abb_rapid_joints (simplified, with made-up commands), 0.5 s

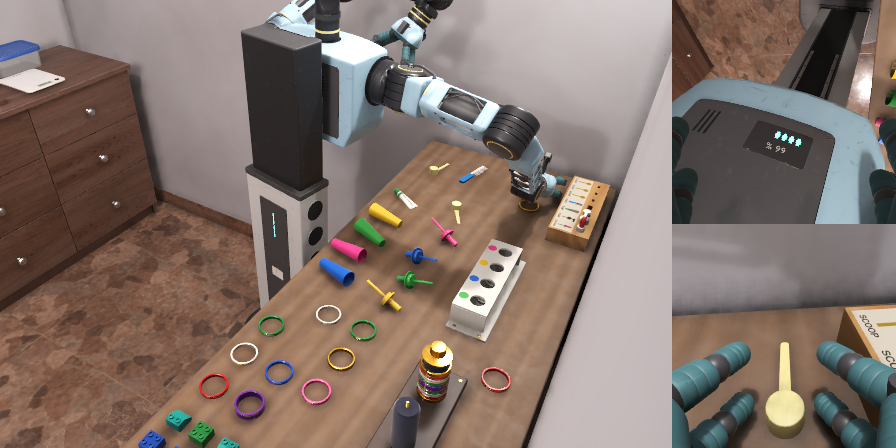R joints 78 94 -128 100 -91 -26 -97, 473 -482 818, 92 10 -39, 11 -99 0, 40, tips 19 -28 131, 19 28 131, -19 28 131, -19 -28 131. L joints 124 -11 -90 81 -24 108 9, 196 -74 1138, -49 34 -80, -6 -93 -36, 112, tips 19 66 131, 19 -66 131, -19 -66 131, -19 66 131. Torso joints 666. Base. Camera -953 -949 1665, 60 54 -59, 67 -74 0
T_ROB_R: MoveAbsJ [78.3,93.9,-127.6,100.1,-90.9,-26.0,-96.9], v10, fine, tool0;
T_ROB_R: g_MoveTo 39.5;
T_ROB_R: Set_thumb [18.6,-27.9,131.2];
T_ROB_R: Set_index [18.6,27.8,131.3];
T_ROB_R: Set_middle [-18.6,27.9,130.9];
T_ROB_R: Set_ring [-18.6,-27.9,131.1];
T_ROB_L: MoveAbsJ [124.4,-10.6,-89.6,81.4,-24.0,108.4,8.8], v10, fine, tool0;
T_ROB_L: g_MoveTo 111.7;
T_ROB_L: Set_thumb [18.6,66.1,131.0];
T_ROB_L: Set_index [18.6,-66.1,131.0];
T_ROB_L: Set_middle [-18.6,-66.1,131.0];
T_ROB_L: Set_ring [-18.6,66.1,131.0];
Set_torso [666.4];
Set_base [0.0,0.0,0.0];

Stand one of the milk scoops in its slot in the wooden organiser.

T_ROB_R: MoveAbsJ [77.4,92.2,-128.5,98.7,-90.0,-27.7,-97.1], v20, fine, tool0;
T_ROB_R: g_MoveTo 34.0;
T_ROB_R: Set_thumb [18.6,-22.9,131.2];
T_ROB_R: Set_index [18.6,22.8,131.3];
T_ROB_R: Set_middle [-18.6,21.9,130.9];
T_ROB_R: Set_ring [-18.6,-22.9,131.1];
T_ROB_L: MoveAbsJ [124.4,-10.5,-89.6,81.4,-24.0,108.4,8.9], v10, fine, tool0;
Set_base [0.1,0.0,0.0];
